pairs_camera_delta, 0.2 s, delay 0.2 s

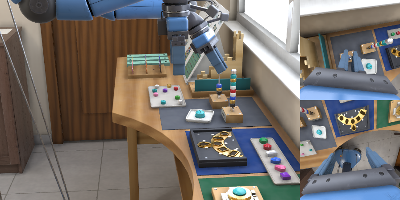R 69 -90 1178, 4 94 35, 2 35 -94, 94. L 224 -102 1481, 52 85 11, -35 33 -88, 15. Base. Camera 553, -3 -94 -35

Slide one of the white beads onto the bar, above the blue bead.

R: position x=+0 y=+0 z=+0 | L: position x=+0 y=+33 z=+13 rotation rx=+0.1 ry=+0.0 rz=-0.1 grip=+15 | base forward=+0 left=+0 turn_left=+0.0
